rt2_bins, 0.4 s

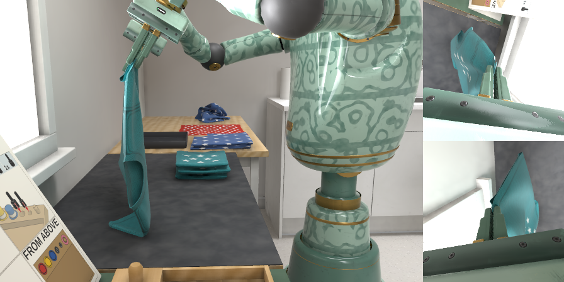R 593 -48 1165, 51 12 -85, -84 -15 -52, 3. L 528 267 1185, 51 11 -85, 86 1 51, 4. Base. Camera 415 1065 1180, -5 -98 -20, -100 5 -1

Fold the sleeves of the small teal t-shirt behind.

0 105 126 96 128 136 127 254 105 127 96 128 136 126 253 128 128 128
